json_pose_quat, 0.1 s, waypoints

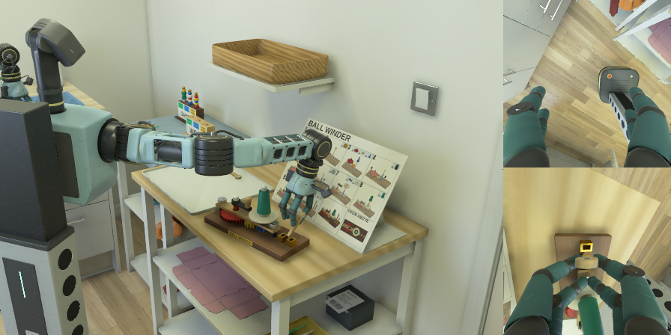R 201 -636 903, -14 22 -97, -92 33 21, 11, tips 18 -13 131, 19 14 131, -19 7 131, -19 -6 131. L 302 369 1046, 0 0 -100, 0 -100 0, 112, tips 19 66 131, 19 -66 131, -19 -66 131, -19 66 131. Base. Camera -1065 -976 1620, 86 31 -40, 34 -94 0
{"right": {"position": [0.201, -0.636, 0.903], "rotation": [0.004, -0.566, 0.814, 0.130], "gripper": 0.011, "thumb": [0.018, -0.013, 0.131], "index": [0.019, 0.014, 0.131], "middle": [-0.019, 0.007, 0.131], "ring": [-0.019, -0.006, 0.131]}, "left": {"position": [0.302, 0.369, 1.046], "rotation": [0.000, -1.000, 0.000, 0.000], "gripper": 0.112, "thumb": [0.019, 0.066, 0.131], "index": [0.019, -0.066, 0.131], "middle": [-0.019, -0.066, 0.131], "ring": [-0.019, 0.066, 0.131]}, "base": [0.000, 0.000, 0.000]}

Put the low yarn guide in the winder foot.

{"right": {"position": [0.197, -0.640, 0.891], "rotation": [-0.003, -0.569, 0.812, 0.132], "gripper": 0.000, "thumb": [0.018, -0.010, 0.130], "index": [0.019, 0.011, 0.130], "middle": [-0.019, 0.006, 0.130], "ring": [-0.019, -0.004, 0.131]}, "left": {"position": [0.302, 0.370, 1.046]}}
